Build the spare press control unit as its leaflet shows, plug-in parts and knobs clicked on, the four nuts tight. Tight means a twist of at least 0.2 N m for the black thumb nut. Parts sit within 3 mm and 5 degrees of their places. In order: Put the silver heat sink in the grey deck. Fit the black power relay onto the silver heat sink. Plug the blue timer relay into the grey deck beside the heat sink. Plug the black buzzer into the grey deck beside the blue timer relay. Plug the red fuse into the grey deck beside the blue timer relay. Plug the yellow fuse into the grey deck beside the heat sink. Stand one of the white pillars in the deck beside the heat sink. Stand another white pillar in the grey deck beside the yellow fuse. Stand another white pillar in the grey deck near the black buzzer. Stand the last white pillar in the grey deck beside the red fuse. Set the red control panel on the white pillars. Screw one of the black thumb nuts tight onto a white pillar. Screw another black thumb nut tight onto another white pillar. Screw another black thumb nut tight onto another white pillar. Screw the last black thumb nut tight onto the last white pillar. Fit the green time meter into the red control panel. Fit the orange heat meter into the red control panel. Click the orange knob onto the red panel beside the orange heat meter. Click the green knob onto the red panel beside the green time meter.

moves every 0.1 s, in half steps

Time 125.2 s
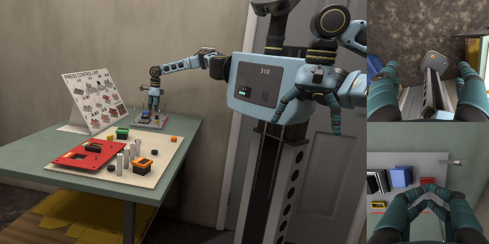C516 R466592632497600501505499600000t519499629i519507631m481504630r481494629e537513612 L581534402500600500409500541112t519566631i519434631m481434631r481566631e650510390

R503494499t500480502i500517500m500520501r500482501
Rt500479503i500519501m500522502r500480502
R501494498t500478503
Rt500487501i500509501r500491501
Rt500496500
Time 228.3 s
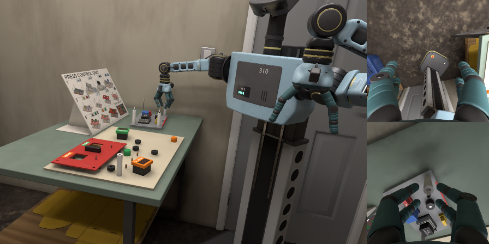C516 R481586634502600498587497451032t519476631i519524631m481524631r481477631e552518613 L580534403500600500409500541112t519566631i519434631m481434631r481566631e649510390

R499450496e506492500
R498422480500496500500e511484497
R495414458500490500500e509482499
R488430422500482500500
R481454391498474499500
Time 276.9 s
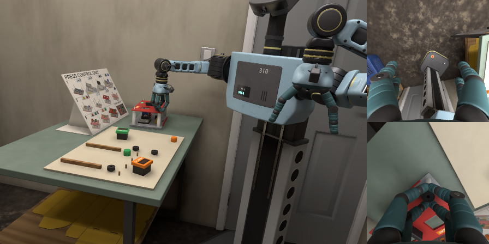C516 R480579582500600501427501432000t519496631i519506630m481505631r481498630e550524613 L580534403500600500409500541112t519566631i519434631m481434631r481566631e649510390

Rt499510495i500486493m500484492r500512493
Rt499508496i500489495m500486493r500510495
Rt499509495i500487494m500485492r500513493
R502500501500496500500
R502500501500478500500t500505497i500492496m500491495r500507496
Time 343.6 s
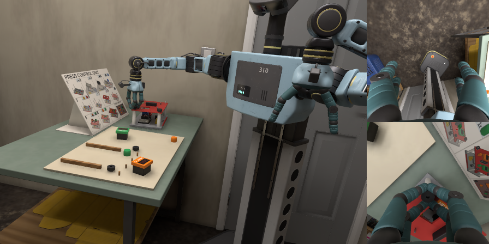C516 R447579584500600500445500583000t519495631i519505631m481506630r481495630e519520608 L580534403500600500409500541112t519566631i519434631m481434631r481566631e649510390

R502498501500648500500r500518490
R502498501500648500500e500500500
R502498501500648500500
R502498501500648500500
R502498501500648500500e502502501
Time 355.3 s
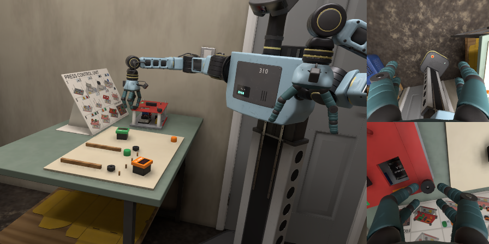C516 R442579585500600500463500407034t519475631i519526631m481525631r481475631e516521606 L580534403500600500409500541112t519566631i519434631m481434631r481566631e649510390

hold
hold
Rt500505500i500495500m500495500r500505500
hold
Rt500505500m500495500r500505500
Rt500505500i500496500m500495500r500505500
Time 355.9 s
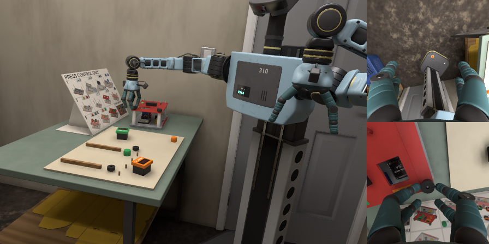C516 R442579585500600500463500407025t519480631i519521631m481521631r481479631e516521606 L580534403500600500409500541112t519566631i519434631m481434631r481566631e649510390

Rt500501500i500496500m500495500r500505500
Rt500499500i500496500m500495500r500505500
Ri500501500m500495500r500505500
R503498499i500501500m500495500r500505500
Rm500495500r500505500
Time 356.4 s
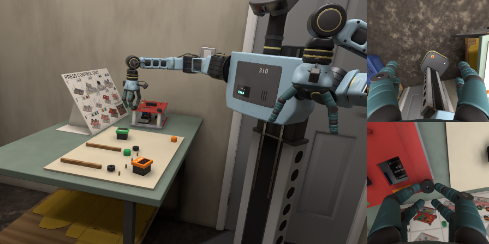C516 R442579585500600500463500407025t519479631i519520631m481514631r481486631e516521606 L580534403500600500409500541112t519566631i519434631m481434631r481566631e649510390

Rm500495500r500505500
Rm500495500r500505500
Rm500495500r500505500
Rt500501500m500495500r500505500
Rt500505498i500493498m500493497r500506497
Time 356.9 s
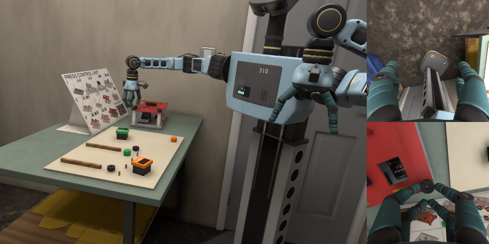C516 R442579585500600500463500407025t519479631i519520631m481507631r481493631e516521606 L580534403500600500409500541112t519566631i519434631m481434631r481566631e649510390

Rt500516494i500477491m500479488r500520489
Rt500525488i500464480m500468475r500532476
R502498501500502500500t500527486i500462476m500465471r500535472
R503496503500518500500i500462476m500465472
R504496506500536500500m500466473
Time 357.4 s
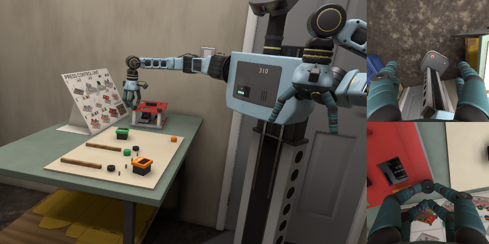C516 R442579586500600500461500408018t519483630i519517630m481504630r481495630e516521606 L580534403500600500409500541112t519566631i519434631m481434631r481566631e649510390

R506496506500552500500
R508496507500560500500
R508496507500562500500
R508496507500558500500
R507496504500540500500
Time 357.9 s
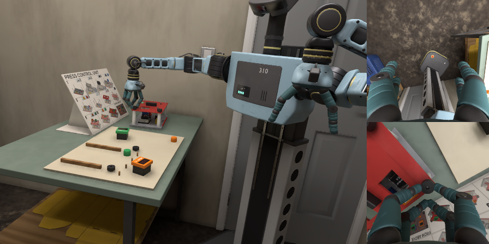C516 R444579587500600500428500430018t517483630i519517630m481504630r481495630e517521607 L580534403500600500409500541112t519566631i519434631m481434631r481566631e649510390

R506496502500522500500
hold
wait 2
Rt501514495i500479491m500481489r500519489
Rt500499500i500499500m500501500r500501500
Rt500498500i500502500m500502500r500498500
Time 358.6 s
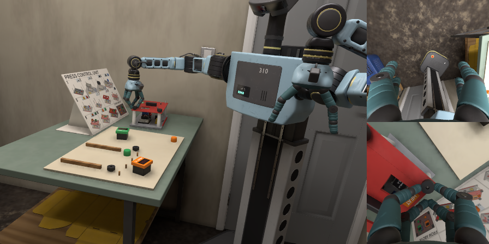C516 R444579587500600500422500437021t517481630i519518631m481507630r481494630e518521607 L580534403500600500409500541112t519566631i519434631m481434631r481566631e649510390

R502498501t500496500i500504500m500504500r500496500
Rt501492500i500508500m500513500r500486500
Rt501490501i500509500m500516501r500484501
Rt501495501i500504500r500486501
Rt501502500i500500499m500508500
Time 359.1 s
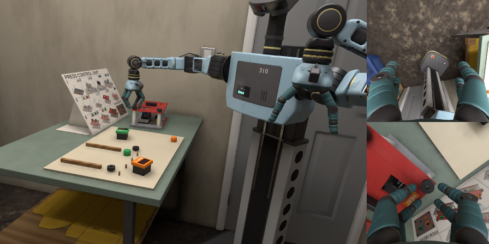C516 R444579587500600500422500438039t518472631i519527631m481522631r481478631e518521607 L580534403500600500409500541112t519566631i519434631m481434631r481566631e649510390

Ri500498500m500504500r500496500
hold
Rt500501500
Rm500501500r500499500
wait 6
R502476501t500501500i500496499m500496499r500504499e500504500
R503454497500496500500t500506499i500489497m500489497r500511497e500504500
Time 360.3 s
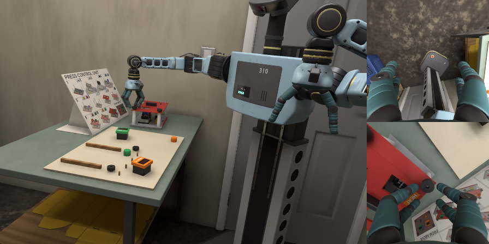C516 R444577587500600500422500438031t519476631i519523631m481523631r481477631e518521607 L580534403500600500409500541112t519566631i519434631m481434631r481566631e649510390

R508444477500474500500t500502500i500495499m500495499r500505499e498502499
R513452456500450500500t500507498i500489497m500489497r500511497e496498499
R517466436500428500500t500498501i500505502m500505502r500495502e493502496
R519476428500420500500m500506502r500494502
R520482427500416500500
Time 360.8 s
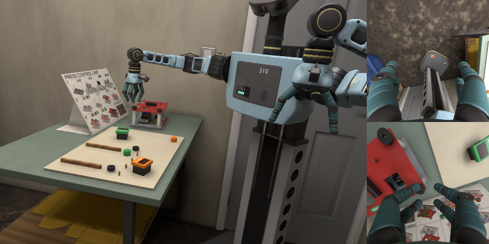C516 R446569578500600500448500414025t519478631i519519630m481519630r481481630e517521607 L580534403500600500409500541112t519566631i519434631m481434631r481566631e649510390

R522488427500414500500
R520490427500414500500
R521492425500414500500
R521494425498416499500
R521494425498416499500
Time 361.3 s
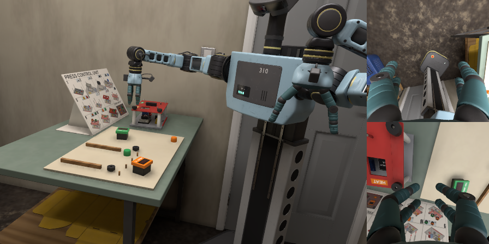C516 R450567561500600500515500401030t519477631i519523631m481523631r481477631e513520605 L580534402500600500409500541112t519566631i519434631m481434631r481566631e649510390

R520494427498416499500
R520496427500414500500
R522498427500414500500
R522498427500414500500
R520498427498416499500
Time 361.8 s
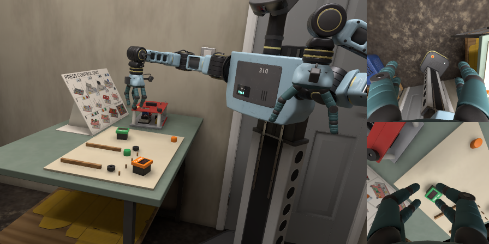C516 R454567547500600500566501425030t519477631i519523631m481523631r481477631e507518601 L580534403500600500409500541112t519566631i519434631m481434631r481566631e649510390

R520500427498416499500
R520504427500416500500
R520506427500416500500
R520510427500414500500
R520514427498414499500
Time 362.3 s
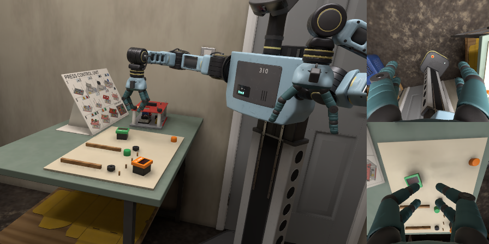C516 R458568529500600500599500485030t519477631i519523631m481523631r481477631e499517595 L580534402500600500409500541112t519566631i519434631m481434631r481566631e649510390

R520518427498414499500
R520520427498416499500
R520526427500416500500e461492453 Le499500502
R520530427499416502500
R519538428499416502500
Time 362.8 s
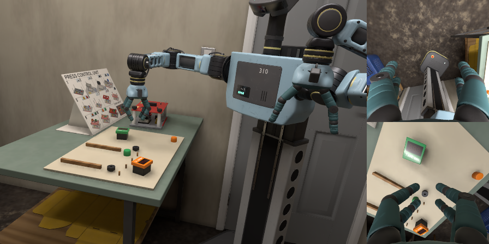C516 R462574513500600501589500546030t519477631i519523631m481523631r481477631e490516585 L580534402500600500409500541112t519566631i519434631m481434631r481566631e649510390

R519548428497416501500
R521566431498418499500
R519578437498426499500
R514578456498446499500
R509566473497468501500
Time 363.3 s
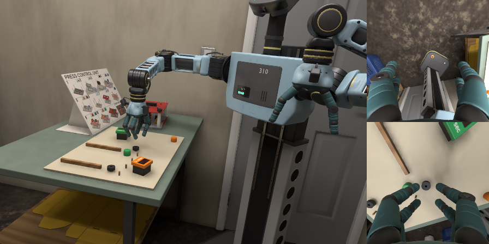C516 R465588500501600501553499585030t519477631i519523631m481523631r481477631e483518573 L580534402500600500409500541112t519566631i519434631m481434631r481566631e649510390

R506542489497486501500
hold
R502506501
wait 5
R501500503
hold
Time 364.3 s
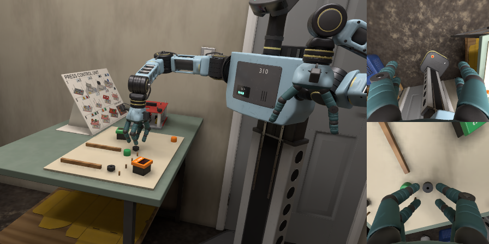C516 R466592499500600500550500587030t519477631i519523631m481523631r481477631e483519572 L580534402500600500409500541112t519566631i519434631m481434631r481566631e649510390

hold
R499516502
R499534502502498501500
R499548502
R499546502
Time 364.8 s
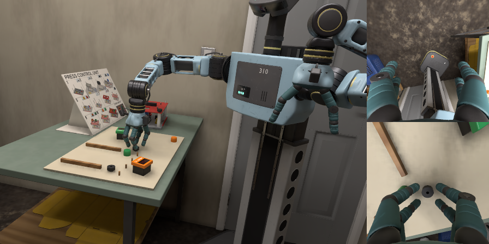C516 R465598499500600501549499587030t519477631i519523631m481523631r481477631e482521571 L580534402500600500409500541112t519566631i519434631m481434631r481566631e649510390

R501530503
R501514503
hold
hold
hold
R502500501t500505500i500494500m500495500r500506500
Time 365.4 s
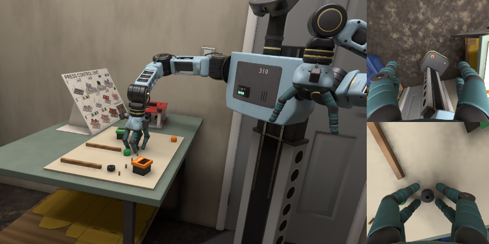C516 R465601499500600501549500587030t519477631i519523631m481523631r481477631e482522570 L580534402500600500409500541112t519566631i519434631m481434631r481566631e649510390

R503500499
Rt500505500m500494500
Rt500505500i500494500m500495500r500506500
Rt500505500i500494500m500495500r500506500
Rt500505500i500494500m500495500r500506500
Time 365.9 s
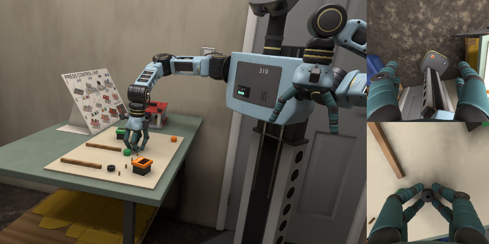C516 R465601499500600501549500587014t519485631i519515631m481516631r481485631e482522570 L580534402500600500409500541112t519566631i519434631m481434631r481566631e649510390

Rt500505500i500494500m500495500r500506500
Rt500505500i500494500m500495500r500506500
Rt500505500i500494500m500495500r500506500
Rt500505500i500494500m500495500r500506500
Rt500505500i500498500m500494500r500501500
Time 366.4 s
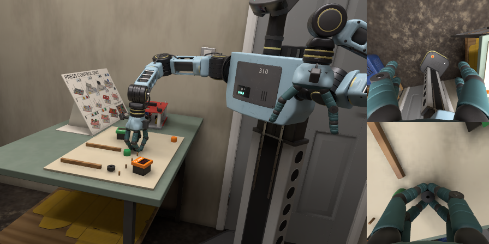C516 R465601499500600501549500587000t519492632i519507632m481508632r481494632e482522570 L580534402500600500409500541112t519566631i519434631m481434631r481566631e649510390

Rt500504499i500494498m500495498r500506498
Rt500509496i500486494m500487494r500514494
R502498501t500513493i500479489m500481490r500521489
R502490501t500513493i500478488m500480489r500521488
R502478501
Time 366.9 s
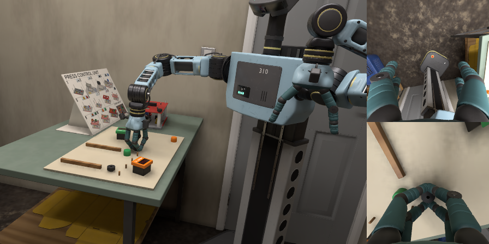C516 R465600499500600501549500587000t519497630i519503631m481504630r481498630e482522570 L580534402500600500409500541112t519566631i519434631m481434631r481566631e649510390

R501468503i500482489r500517490e501484504
R501464503
R502464501
R502466501t499507497i500487493m500488494r500512494
hold
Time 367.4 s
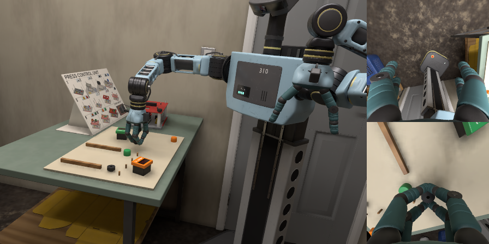C516 R466593499500600500549500587000t519497630i519503631m481504630r481498630e482519571 L580534402500600500409500541112t519566631i519434631m481434631r481566631e649510390

R499488502
hold
hold
R502498501
hold
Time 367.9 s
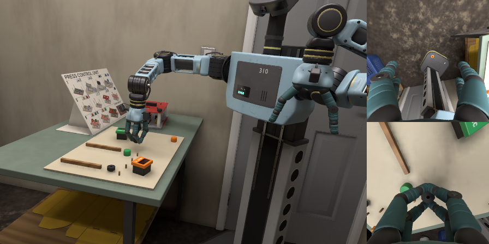C516 R465592499500600501549500587000t519497630i519503631m481504630r481498630e482519571 L580534402500600500409500541112t519566631i519434631m481434631r481566631e649510390

hold
R498486520500494500500
R492474544500488500500
R486456575500480500500
R482444597500474500500r500513493
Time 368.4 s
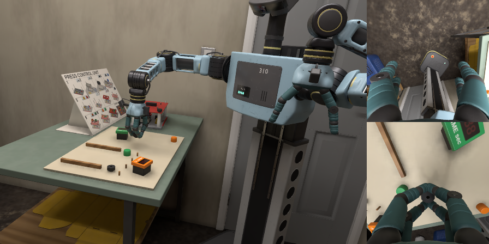C516 R464587507500600500542500591000t519497630i519503631m481504630r481498631e485518577 L580534402500600500409500541112t519566631i519434631m481434631r481566631e649510390

R481438614500470500500t500509496i500485492m500486493r500515492
R481438622500466500500t500510495i500483490m500484491r500516490
R482442625501466498500i500482489m500483490r500517489
R485446628503464499500i500484491m500485491r500515491
R488452631503462499500t499511494i500481489m500483490r500517490
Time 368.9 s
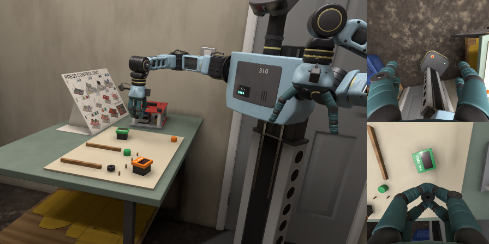C516 R460575532500600500519501598000t520497630i519503631m481504630r481498630e500518595 L580534402500600500409500541112t519566631i519434631m481434631r481566631e649510390

R494454633502462501500e584514559
R497462636502460501500e584520553
R502466635503460499500t499510495m500483491
R505476638503458499500
R509482638503458499500
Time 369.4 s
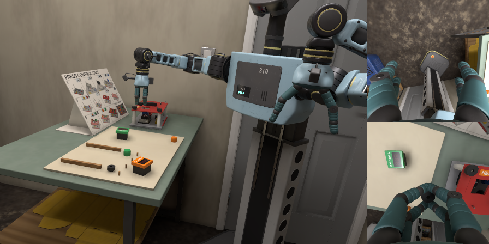C516 R459568561500600500490500599000t519498629i519504631m481504630r481497630e517521607 L580534403500600500409500541112t519566631i519434631m481434631r481566631e649510390

R515490640503458499500
R519494639503458499500e575516521
R526498639502458501500
R530502638502458501500
R534504638502456501500
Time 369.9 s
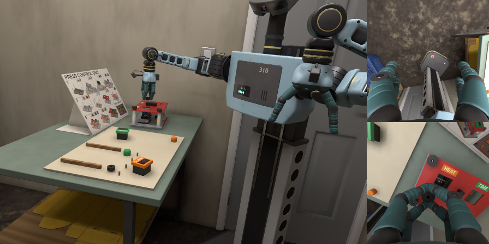C516 R464567590500600500460500592000t519498629i519504631m481504630r481497630e534524612 L580534403500600500409500541112t519566631i519434631m481434631r481566631e649509390

R539504637503456499500e565504507
R544504635503456499500e562506504
R549506632503456499500e556502502
R554508630503456499500e557496500
R557512626503456499500e551496498
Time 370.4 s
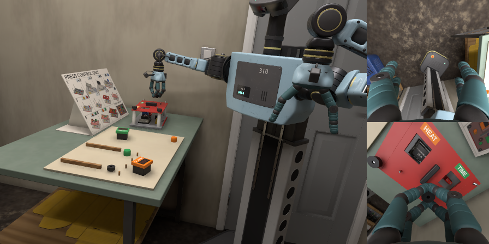C516 R473568618500600500433500574000t519498629i519504631m481504630r481497630e547524613 L580534403500600500409500541112t519566631i519434631m481434631r481566631e649510390

R560516623503458499500e543496497
R560520612503462499500e539498496
R549526586502470501500e528502497
R534530557502480501500e518506497
R518524529
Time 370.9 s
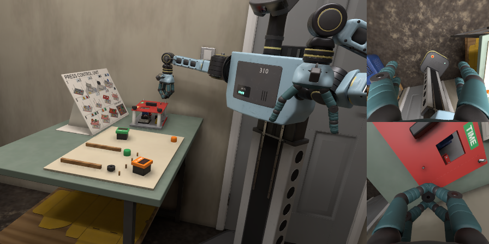C516 R483573636500600500418500557000t519498629i519505632m481503630r481497630e555525612 L580534403500600500409500541112t519566631i519434631m481434631r481566631e649509390

hold
hold
Rt499507497i500483491m500486493r500515492
Rt499505497i500485492m500489494r500512493
Rr500513493
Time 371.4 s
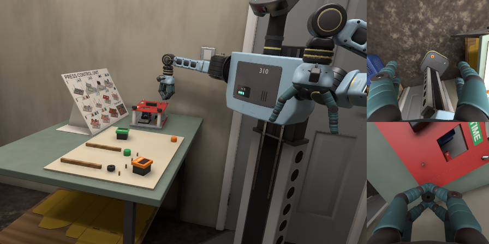C516 R484575638500600501417500556000t519498629i519504631m481503630r481497630e555525612 L580534403500600500409500541112t519566631i519434631m481434631r481566631e649509390

Rt499506497m500488494
Ri500485492m500488494
R501500498r500513493
Rt499507497m500487493r500514493
Ri500484491r500514492
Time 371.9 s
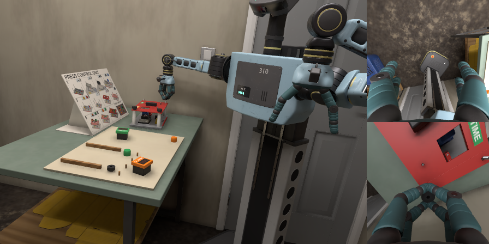C516 R484575638500600501417500556000t519497629i519504631m481504630r481498631e555525612 L580534403500600500409500541112t519566631i519434631m481434631r481566631e649509390

Rt499508497m500486493
Rr500515492
Rt500508496m500486492r500515492
Rt500506497i500486493m500489494r500512494
R501502498t499504498i500489495m500491496r500509496
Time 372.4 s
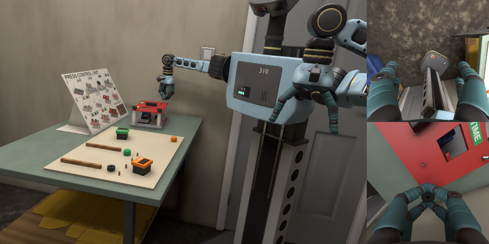C516 R484575638500600501417500556000t520498630i519504631m481504630r481497631e555525612 L580534403500600500409500541112t519566631i519434631m481434631r481566631e649509390

R501508498t499506498i500487493m500489495r500512494
R500514500499498502500r500511494
R500516500t499504498i500490495m500492496r500509495
R500514500t499503499i500492496m500494497r500506497
Rm500493497r500507497
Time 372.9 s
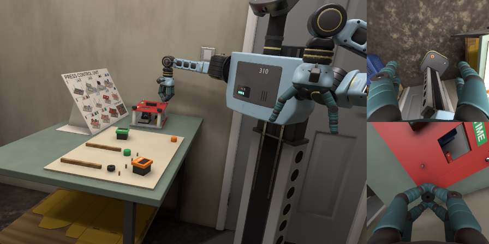C516 R483577638499600500417499555000t519497630i519504631m481504630r481498630e556526612 L580534403500600500409500541112t519566631i519434631m481434631r481566631e649509390

Rt499505498i500490495m500491496r500509496
Rt499503498i500492496m500494497r500506497
Rt499502499i500494497m500495498r500505497
Rt500503498i500492496m500494497r500507496
Rt500505498i500489495m500491496r500509495
